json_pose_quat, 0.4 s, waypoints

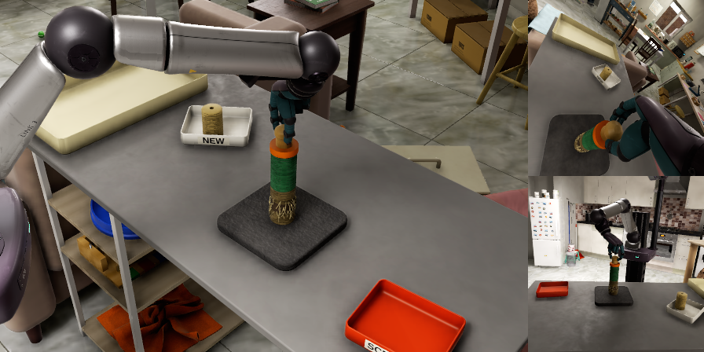R 645 121 241, -1 0 -100, 0 100 0, 31, tips 14 23 124, 24 69 125, 6 69 125, -10 43 56, -22 42 51. Base. Camera 371 -842 889, 19 78 -60, 97 -24 0
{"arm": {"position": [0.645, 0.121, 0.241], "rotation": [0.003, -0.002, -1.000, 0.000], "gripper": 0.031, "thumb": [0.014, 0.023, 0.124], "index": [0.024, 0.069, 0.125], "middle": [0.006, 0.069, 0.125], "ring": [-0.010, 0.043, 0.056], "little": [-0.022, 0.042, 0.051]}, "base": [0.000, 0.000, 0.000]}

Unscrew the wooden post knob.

{"arm": {"position": [0.645, 0.123, 0.243], "rotation": [0.004, -0.135, -0.991, 0.001], "gripper": 0.033, "thumb": [0.014, 0.021, 0.124], "index": [0.024, 0.071, 0.125], "middle": [0.006, 0.072, 0.125], "ring": [-0.010, 0.043, 0.055], "little": [-0.021, 0.041, 0.051]}}
